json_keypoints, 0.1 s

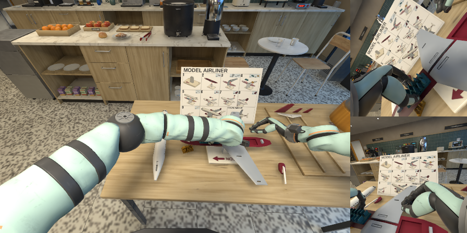R 487 -316 170, 13 76 -64, 98 -17 0, 0, tips 12 35 103, 18 42 106, 4 41 105. L 480 -147 123, 3 16 -99, -100 3 -2, 25, tips 13 -19 104, 17 -57 105, 4 -58 105. Base. Head 0 42. Camera 105 -4 631, 70 0 -71, 0 -100 0
{"right": {"points": [471.2, -406.4, 246.6, 477.2, -313.9, 169.7, 496.9, -317.4, 169.7], "thumb": [12.4, 34.9, 103.2], "index": [18.2, 42.2, 105.5], "middle": [3.9, 40.8, 104.7]}, "left": {"points": [476.5, -166.4, 241.4, 457.4, -146.9, 122.4, 502.3, -148.0, 123.5], "thumb": [13.1, -19.5, 104.4], "index": [17.4, -56.6, 105.4], "middle": [3.9, -57.5, 105.1]}, "base": [0.0, 0.0, 0.000], "head": [0.000, 0.733]}

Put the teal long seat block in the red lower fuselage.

{"right": {"points": [471.1, -406.1, 247.0, 477.0, -313.6, 170.1, 496.7, -317.0, 170.1], "thumb": [13.2, 37.8, 102.3], "index": [17.8, 39.7, 105.2], "middle": [3.9, 40.4, 104.5]}, "left": {"points": [484.4, -170.5, 239.1, 466.3, -148.0, 121.7, 496.5, -148.7, 120.8], "thumb": [14.1, -29.9, 101.8], "index": [17.0, -47.1, 102.8], "middle": [3.8, -54.5, 104.2]}}
